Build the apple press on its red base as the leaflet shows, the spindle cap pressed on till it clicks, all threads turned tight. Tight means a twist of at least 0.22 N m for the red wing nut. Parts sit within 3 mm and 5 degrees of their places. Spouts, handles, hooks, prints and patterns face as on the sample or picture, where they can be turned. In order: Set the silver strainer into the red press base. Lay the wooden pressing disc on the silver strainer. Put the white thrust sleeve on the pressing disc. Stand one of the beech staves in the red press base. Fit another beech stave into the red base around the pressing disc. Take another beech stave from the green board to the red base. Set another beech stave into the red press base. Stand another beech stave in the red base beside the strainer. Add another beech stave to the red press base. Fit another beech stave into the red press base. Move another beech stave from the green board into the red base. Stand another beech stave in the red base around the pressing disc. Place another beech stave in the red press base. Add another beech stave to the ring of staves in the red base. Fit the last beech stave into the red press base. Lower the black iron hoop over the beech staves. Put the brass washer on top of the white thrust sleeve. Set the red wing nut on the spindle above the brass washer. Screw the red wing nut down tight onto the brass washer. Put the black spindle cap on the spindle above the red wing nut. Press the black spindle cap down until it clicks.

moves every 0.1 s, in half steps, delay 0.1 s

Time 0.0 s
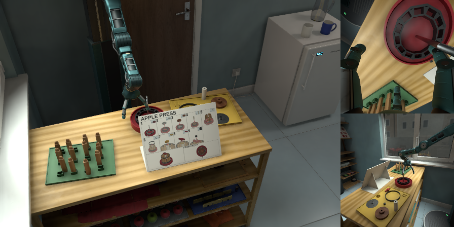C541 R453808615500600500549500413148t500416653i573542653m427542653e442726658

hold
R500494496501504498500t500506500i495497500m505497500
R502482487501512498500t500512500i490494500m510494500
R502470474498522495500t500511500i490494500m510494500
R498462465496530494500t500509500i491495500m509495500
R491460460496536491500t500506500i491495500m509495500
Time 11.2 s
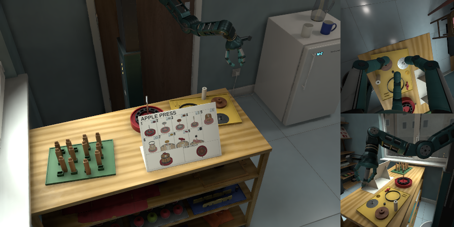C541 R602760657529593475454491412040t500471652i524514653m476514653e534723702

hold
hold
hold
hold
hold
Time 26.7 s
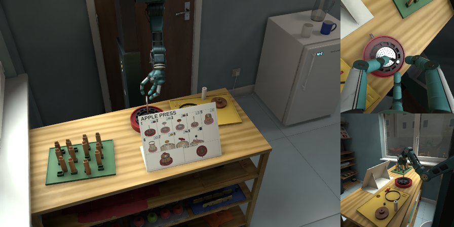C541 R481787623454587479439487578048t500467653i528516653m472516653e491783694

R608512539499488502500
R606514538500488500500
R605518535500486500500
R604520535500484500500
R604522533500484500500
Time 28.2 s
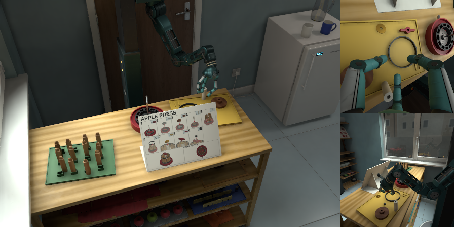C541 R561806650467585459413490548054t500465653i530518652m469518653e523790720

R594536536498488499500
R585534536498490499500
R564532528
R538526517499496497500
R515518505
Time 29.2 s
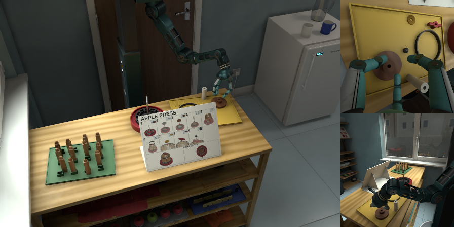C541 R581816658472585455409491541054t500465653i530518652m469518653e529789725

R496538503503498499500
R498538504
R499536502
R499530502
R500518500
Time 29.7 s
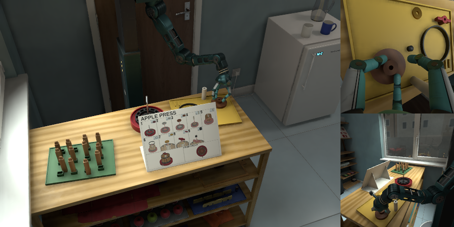C541 R580826658472586456409491540054t500465653i530518652m469518653e527791726

hold
hold
Rm498501501
Rt500504500i498499500m501500501
Rt500506500i496498500m503498501
Rt500506500
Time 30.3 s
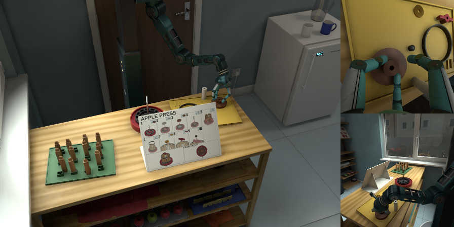C541 R580826659472586456409491540048t500468653i529517652m473516652e527791727

Rt500501499i496498500m503498500
Rt500500499i496498500m501500500
Ri496498500m499500500
Rt500503499i498499499m502499499
Rt500509498i492495497m509495497
Rt500514495i486492493m516491493
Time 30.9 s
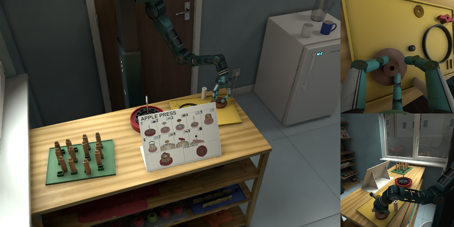C541 R580826658472586456409491540041t500469652i523513652m475515652e527791727

Rt500515495i486492493m517490493
R500496500t500515495m518490493
R496482498i496498499
R488466494498502499500
R463452481498510499500t500509497i505503503m513493495
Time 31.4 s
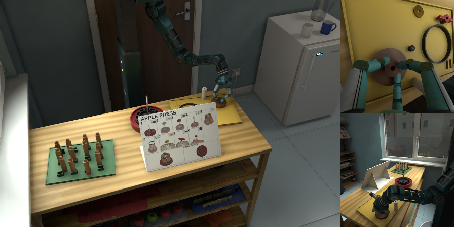C541 R580825658472586456409491540027t500473652i508505645m476514652e527791726

R437446470500516500500t500507498i507504504m511494496
R420442464500520500500t500508497i505503502m512493495
R414440466500522500500t500510496i500500499m514492494
R414438470500522500500t500511496i496498498m516491493
R415436473499522502500t500513495i494497498m518490492
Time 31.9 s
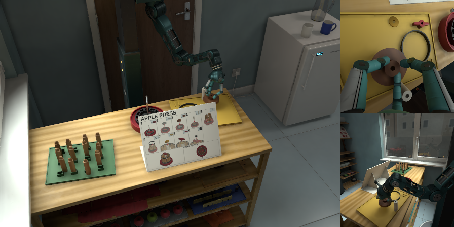C541 R562811651467586461416492553031t500472652i513508647m476514652e522791720

R412438474499522502500i495497498m519490491
R410440474499522502500
R409444476500522500500i501500500m517491492
R407446475502520501500t500512495i502501501m516492493
R405448474499520502500t500511496m515492494
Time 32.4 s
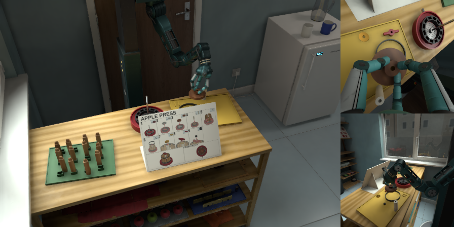C541 R539795644460586467427492568027t500472652i508505646m476514652e518788712

R404452472499518502500i502501501m515492494
R404456472499518502500m515492494
R403458471500518500500m516492493
R401462470500516500500
R400466467500516500500
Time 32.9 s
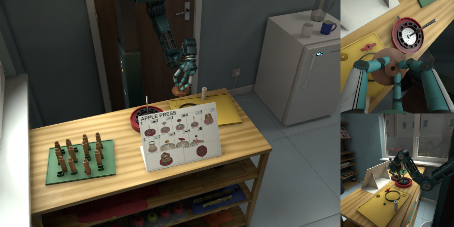C541 R514784637455585474439492579029t500472652i510506647m476514652e510784701

R399470465501516503500i499500500m517492493
R399472465499514502500m517492493
R398476462499514502500t500512496m517492493
R400480463500512500500m517492493
R403484462500512500500t500511496m516492493
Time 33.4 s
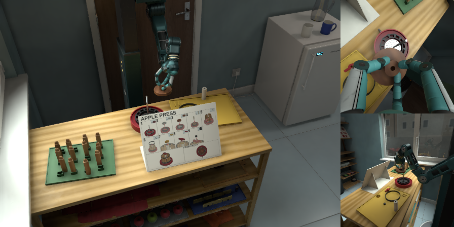C541 R488777627451585480450491586028t500472652i510506647m476514652e497778692

R411490464500510500500i501500500m516493493
R434500471499508502500t500510496m515493494
R460508482i502501501m515493494
R483506494m515493494
R496502500498500499500t500511496i501500500m516493493
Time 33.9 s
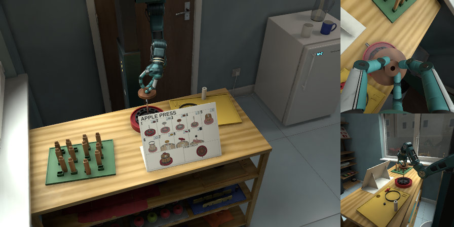C541 R471776620450585484456491589029t500472652i511506647m476514652e489776688

Ri499499499m517492493
Rm517492493
Rt500512495i498499499m518492492
R501502498503500499500m518492492
R503506499504500500500m518492492
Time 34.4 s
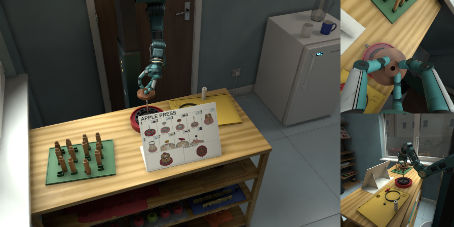C541 R471777620450585484456491589028t500472652i510506646m476514652e489776688

R503506499506500501500m518492492
R503506499506500501500m518492492
R501508498m519492492
R500510500m519492492
R499512502m519492492
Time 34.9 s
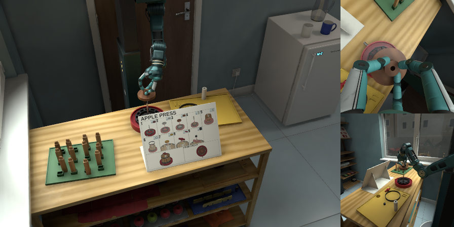C541 R471779620450586487456488589028t500472652i509505646m476514652e489775688

R499510502m519492492
Rm519492492
R500502500m519492492
Rm519492492
Rm519492492
R502504501m519492492
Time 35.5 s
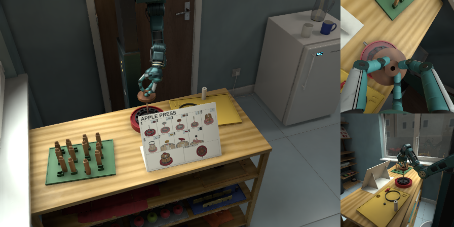C541 R471781620450586487456488589028t500472652i509505646m476514652e489776689

R502520501m519492492
R501538503m519492492
R499556502501500498500m519492492
R499568502m519492492
R499574502m519492492
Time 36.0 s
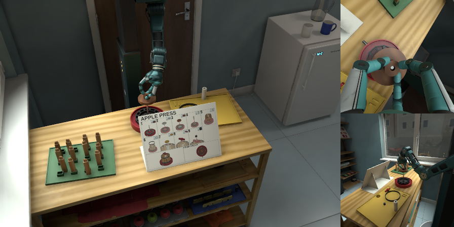C541 R471789620450586488456488589028t500472652i509505646m476514652e488782693

R502574501m519493492
R502572501m519493492
R502572501m519493492
R499568502m519493492
R500560500m519493492
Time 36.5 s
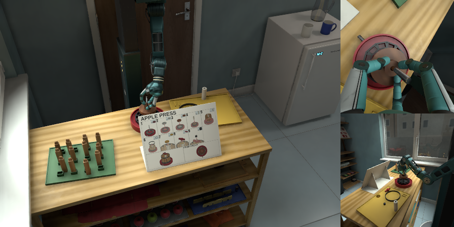C541 R471808620450586488456488589028t500472652i509505646m476514652e488789701

R499546502m519493492
R500530500t500509497m515494494
R500514500500500500500t500503499m505498498
Rt500499500m499500500
Rt500499500i501501500
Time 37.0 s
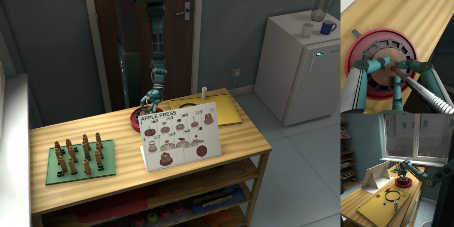C541 R471817620450586488456487589029t500471652i509505646m475514652e488791704

Rt500499500i502501500m499501500
Rt500498500i503502501m499501500
Rt500496500i504502501m497502500
hold
Rt500499500i506504502
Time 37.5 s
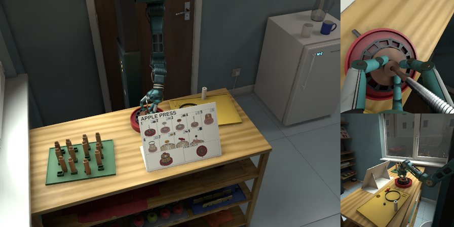C541 R471817620450586488456488589038t500467653i513508647m472516652e488791704

Ri510506503
Rm501500500
hold
hold
R500480500i503502502m499500500
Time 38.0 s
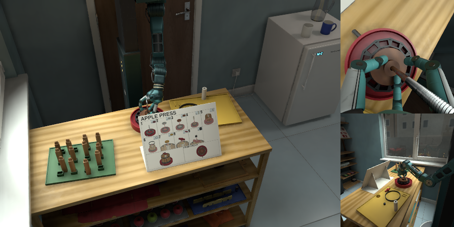C541 R471817620450586488456488589045t500467653i523513650m472516652e488791704

R500456500i504503502
R500424500i504503502
R500404500i503502501
R500390500i502501501
R506392501t500503500i499499501m502499500
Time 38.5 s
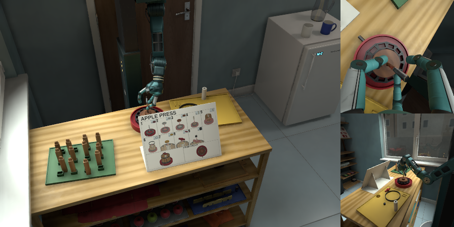C541 R471798620451586487456488589049t500467653i528516652m471517652e488785696

R537420507502496496500t500502500i499499500
R572456517504490493500t500506498i492495497m508495497
R598486527505486489500t500502500i498499500m503498500
R606502534504484488500t500505499i494497499m505497499
R607512541505482487500t500500501i502501502m499501502
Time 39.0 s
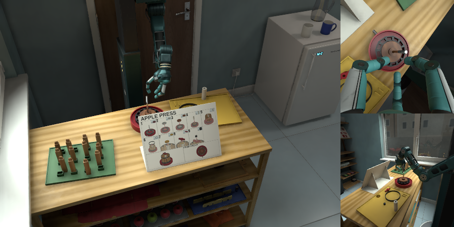C541 R489787625457589485448489584038t500472652i523513652m477513651e496781694

R603516545505480485500i502501501
R600518551507480486500t500498501m498501501
R598520554507480486500
R596522558508480484500
R594524561510478485500
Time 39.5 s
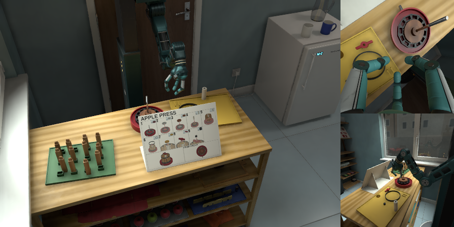C541 R515792638472595484432492573040t500472653i525514653m475514653e504786701

R588526565510478485500
R586528568511476483500
R584530569513476484500
R583532571513476484500
R583534571514476485500
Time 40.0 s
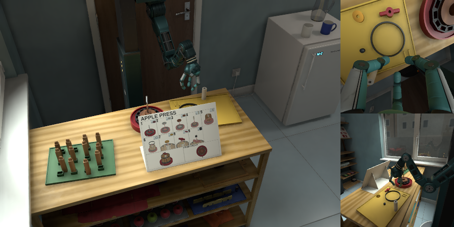C541 R540800658489599490416496555041t500471653i525514653m475514653e509791711

R584532569514476485500
R582532564513476487500
R577534557513478488500
R556532540511486492500
R536528523507492495500
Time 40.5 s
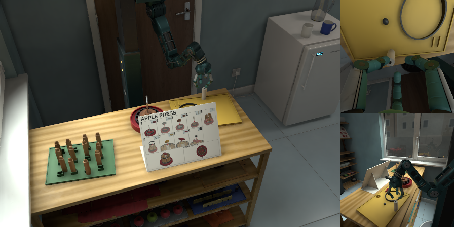C541 R558808672498600499408499540041t500471653i525514653m475514653e512794718

R516518508
R505508503501498498500
hold
hold
R499512497
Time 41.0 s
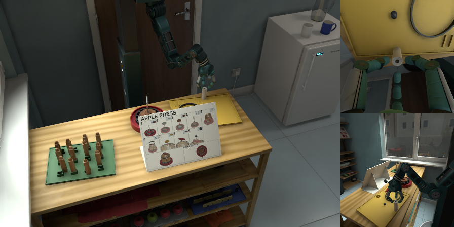C541 R560811673500600500408499538041t500471653i525514653m475514653e512795719

R500528496499500497500
R499538497
R498540499
R500536500
R500532500
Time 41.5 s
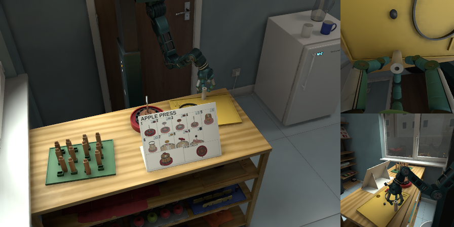C541 R560819672501600500408501538041t500471653i525514653m475514653e509798723

R500520500
R500508500
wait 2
Rt500506500i495497500m505497500
Rt500512500i490494500m510494500
Rt500503499i496498499m504498499
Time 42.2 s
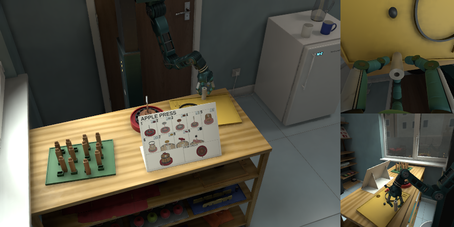C541 R560822672501600500408501538035t500475653i523513653m478513653e508798724

Rt500508496i489493495m511494495
Rt500513494i483490491m517490491
Rt500516493i480489489m520488489
R497490496500502500500t500510497i487493494m514492494
R493474492m514492493
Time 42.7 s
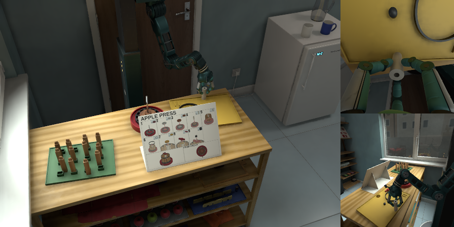C541 R560822672501600500408501538022t500481651i516509651m483510651e508798723

R476460477500508500500t500510496
R452454453500518500500
R432450436500526500500
R421446431500528500500t500512494i485492492m516491491
R420444432499530502500t500513494i483491491m518490490
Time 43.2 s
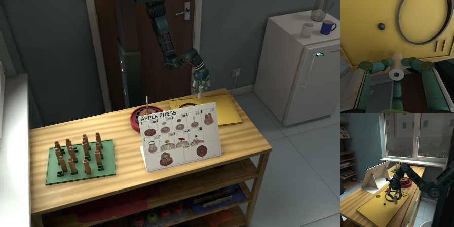C541 R549811662501600500414501550022t500481652i516509651m483510652e507794714

R418442436499530502500t500515493i482490490m520489489
R418440440499530502500t500514493i482490490
R416440444500530500500i482490490
R415440446500530500500i482490490
R413440447500530500500
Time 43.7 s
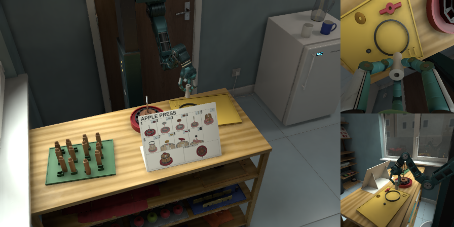C541 R528796646501600500430501572022t500481652i516509651m483510652e501786700

R409442449501528503500
R407444453501528503500
R406446455499526502500
R404448456500524500500
R401452456500524500500
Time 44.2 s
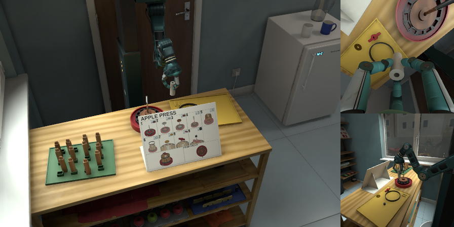C541 R505782633500600500450500586022t500481652i516509651m483510652e490775688

R400454458499522502500
R400458458499520502500
R402464459499518502500
R416478466500516500500i482491490m520489488
R441494479498512499500i482491490
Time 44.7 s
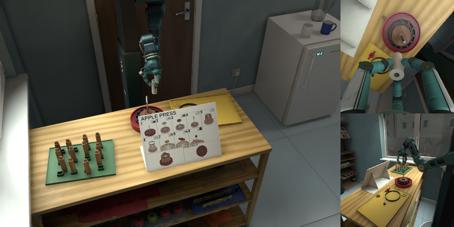C541 R479771622500600500466500594022t500481652i516509651m483510652e476764680

R468502488i482491490
R487502495499502502500i482491490
Ri482491490
R502500501i481491490
Ri481491490
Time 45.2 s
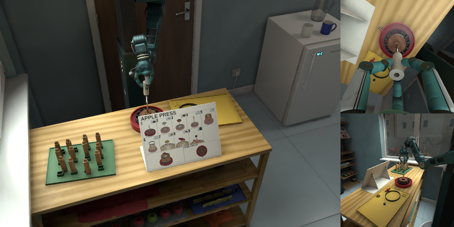C541 R473771620500600500470500596022t500481652i516509651m483510652e474763680

Ri481491490
R500500500i481492490
R500508500496500498500i481492490
R499516497496500496500i481492490
R498518499i481492490
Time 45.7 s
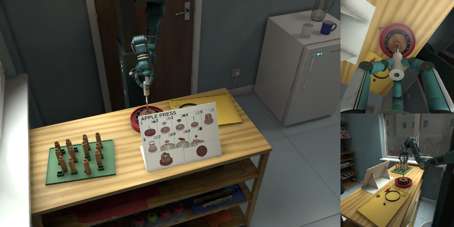C541 R473774619502600498470502595022t500481652i516509651m483510652e473765681

R498514499i481492490
R500512500i481492490
R500512500i481492490
Ri481492490
Ri481492490
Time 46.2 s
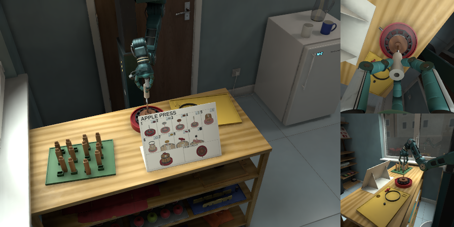C541 R473776619502600498470502595022t500481652i516509651m483510652e473767682

Ri481492490
Ri481492490
R500502500i481492490
R500518500i481492490
R500538500i481492490
R501558503i481493490
R501568503i481493490
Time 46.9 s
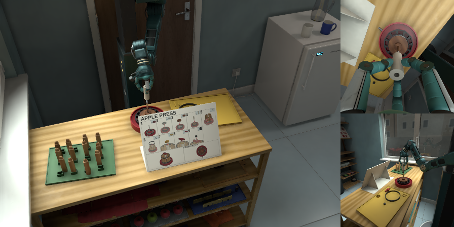C541 R473781619502600498470502595022t500481652i516509651m483510652e474771685

R499574502i481493490m520489488
R500572500t500509496i487496495m515492493
R500568500i487496495m515492493
R500560500i487496494m515492493
R500544500i486496494
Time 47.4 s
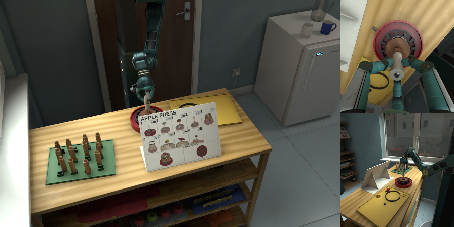C541 R473799619502600498470502595022t500481652i517510652m483510652e475780692

R499528502t500507497i489497496m511494495
R499514502t500503499i496499499m504498498
Rt500499500i501500500m499500500
R500500500499500502500t500499500i501501500
Rt500498500i502501500m499501500
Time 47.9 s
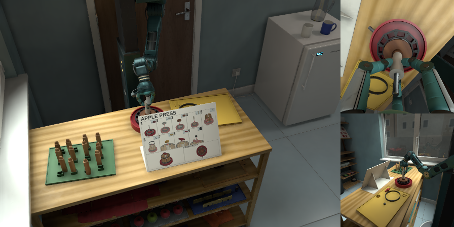C541 R473805619502600498470503595025t500479652i518510652m481511652e475781694

Rt500498500i502501500m498501500
Rt500496500i503502500m496502500
Ri503502500
Ri503502500
Rt500498500
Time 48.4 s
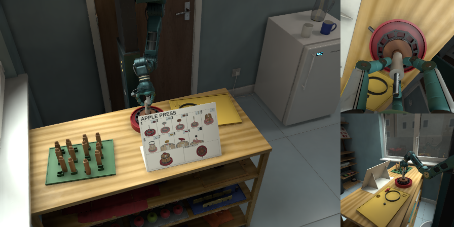C541 R473805619501600498470503595034t500475652i522512652m478513652e475781694

hold
hold
hold
R500482500
R500464500
R500438500
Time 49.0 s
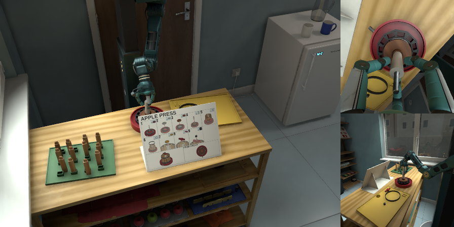C541 R473801619501600498470503595036t500473652i523513652m477513652e475780692

R501422498
R505414482498500499500
R510422462496500500500
R514448442494500499500
R516476429493498501500
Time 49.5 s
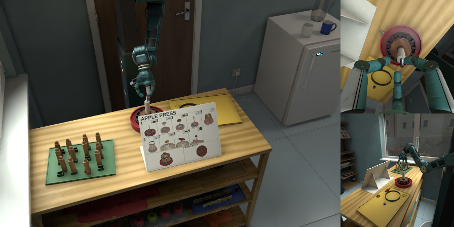C541 R475783612501600495470505595036t500473652i523513652m477513652e475768683

R514496437493498501500
R510502454
R505502478496500500500
R502502492
R500500500
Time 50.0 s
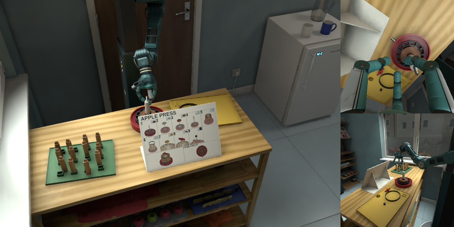C541 R477783602501600491470509595036t500473652i523513652m477513652e476762680

hold
hold
B496500500
B489500500
B479500500
B471500500
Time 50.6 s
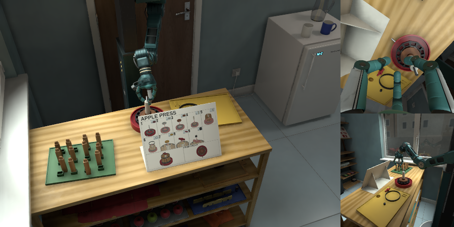C541 R475782602501600491470509595036t500473652i523513652m477513652e473762678

B462500500
B455500499
B448500499
B443500499
B437500500
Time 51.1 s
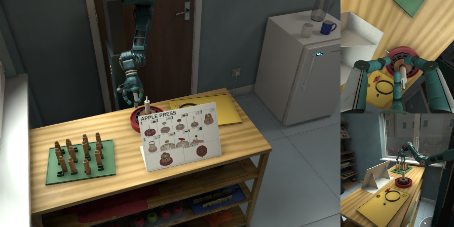C541 R451783594501600491470509595036t500473652i523513652m477513652e450762671

B433500500
B428500500
B427500499
B425500499
B425500499
